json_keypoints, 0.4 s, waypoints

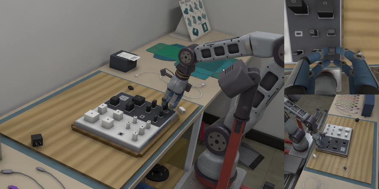R 580 -45 87, 23 -5 -97, 0 -100 5, 16, tips 18 -14 146, 18 18 147, -18 12 145, -18 -11 145. Base. Camera 108 1214 789, 39 -81 -45, -87 -48 11
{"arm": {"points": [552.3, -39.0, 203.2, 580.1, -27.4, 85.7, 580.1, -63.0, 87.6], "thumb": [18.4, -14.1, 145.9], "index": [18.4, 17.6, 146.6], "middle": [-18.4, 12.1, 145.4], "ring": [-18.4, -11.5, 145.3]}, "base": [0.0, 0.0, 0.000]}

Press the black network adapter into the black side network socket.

{"arm": {"points": [561.0, -38.3, 207.3, 571.8, -33.9, 87.4, 571.6, -55.0, 88.5], "thumb": [18.3, -11.9, 145.2], "index": [17.4, 13.5, 145.6], "middle": [-18.4, 11.5, 145.5], "ring": [-18.4, -10.5, 145.3]}, "base": [0.0, -0.1, 0.000]}
